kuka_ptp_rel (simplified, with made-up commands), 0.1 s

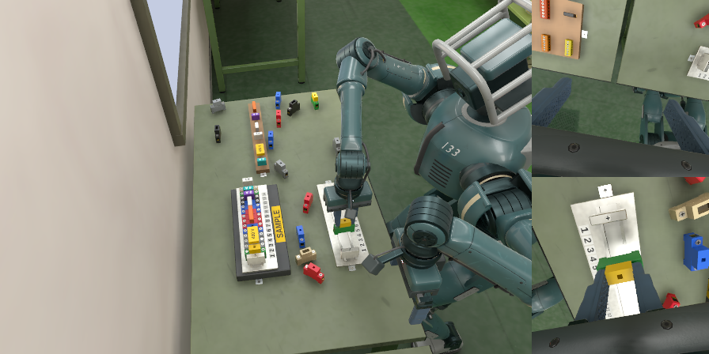R joints 126 -6 -114 88 -50 68 -15, 374 97 99, 0 -1 -100, 100 6 0, 29. L joints 165 69 -132 101 -61 115 -152, 338 402 279, 0 -1 -100, -1 -100 1, 110. Torso joints 260. Base. Camera 582 780 1028, -1 -68 -73, -99 9 -7

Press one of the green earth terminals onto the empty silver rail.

R: PTP_REL {A1 -0.76, A2 -1.69, A3 -0.38, A4 -1.19, A5 -0.01, A6 -0.65, A7 1.59}
R: GRIP(19.3)
L: PTP_REL {A1 0.00, A2 -0.05, A3 0.01, A4 0.02, A5 0.04, A6 -0.01, A7 0.05}
